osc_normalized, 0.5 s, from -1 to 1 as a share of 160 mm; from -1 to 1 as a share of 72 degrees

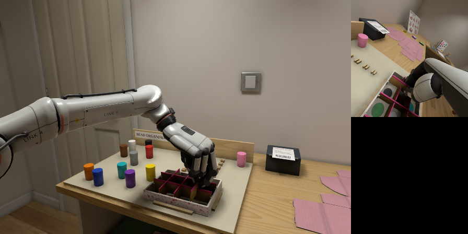R 546 -274 71, 0 -9 -100, 1 -100 9, 0, tips 22 58 176, 33 76 177, 9 76 177, -14 61 79, -31 59 72. Base. Camera -26 -472 410, 88 42 -22, 43 -90 -2

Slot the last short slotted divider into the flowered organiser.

[0.000, 0.013, -0.058, -0.026, 0.002, -0.002, 1.00, 0.000, 0.000, 0.000, 0.000, 0.000, 0.000, 0.000, 0.000, 0.000, 0.000, 0.000, 0.000, 0.000, 0.000, 0.000, 0.000, 0.000, 0.000]
